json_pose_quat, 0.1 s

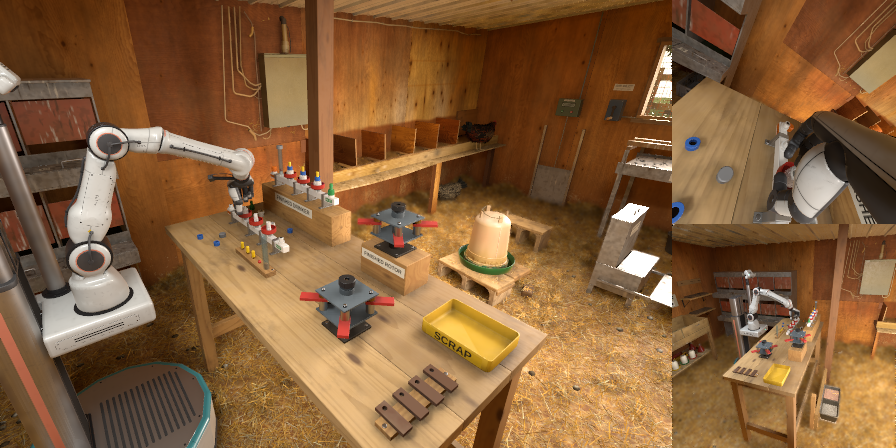R 603 123 951, 2 4 -100, 28 96 4, 15, tips 26 41 154, 24 94 156, 9 62 105, -14 57 94, -31 56 85. Base. Camera 77 -1236 1522, 56 72 -41, 79 -61 0
{"arm": {"position": [0.603, 0.123, 0.951], "rotation": [0.006, 0.143, 0.989, 0.022], "gripper": 0.015, "thumb": [0.026, 0.041, 0.154], "index": [0.024, 0.094, 0.156], "middle": [0.009, 0.062, 0.105], "ring": [-0.014, 0.057, 0.094], "little": [-0.031, 0.056, 0.085]}, "base": [0.000, 0.000, 0.000]}

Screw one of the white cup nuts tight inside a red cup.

{"arm": {"position": [0.600, 0.102, 0.950], "rotation": [0.001, 0.138, 0.990, 0.021], "gripper": 0.017, "thumb": [0.024, 0.039, 0.155], "middle": [0.009, 0.062, 0.104], "little": [-0.030, 0.056, 0.085]}}
